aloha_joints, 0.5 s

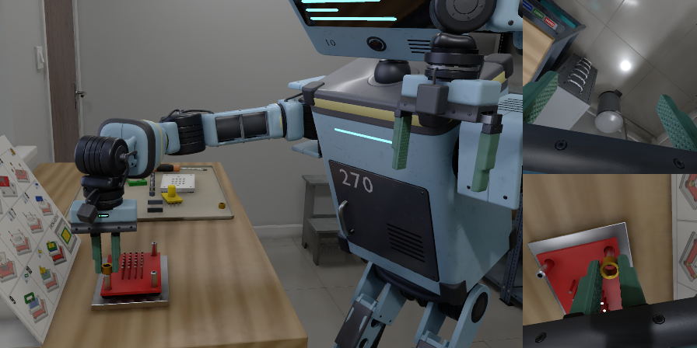R joints 104 25 -80 66 -100 93 -25, 616 -189 78, 0 0 -100, 91 -42 0, 19. L joints 10 128 43 122 -45 89 -129, 332 277 338, 0 0 -100, 0 100 0, 110. Torso joints 442. Base. Camera 898 630 491, -59 -76 -26, -80 60 5
[0.181, 2.233, 0.747, 2.136, -0.788, 1.560, -2.254, 1.00, 1.817, 0.435, -1.392, 1.160, -1.740, 1.626, -0.432, 0.17, 0.442, 0.000, 0.000, 0.000]

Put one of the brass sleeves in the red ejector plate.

[0.181, 2.233, 0.746, 2.137, -0.788, 1.560, -2.254, 1.00, 1.770, 0.428, -1.408, 1.144, -1.765, 1.574, -0.439, 0.11, 0.442, 0.000, 0.000, 0.000]
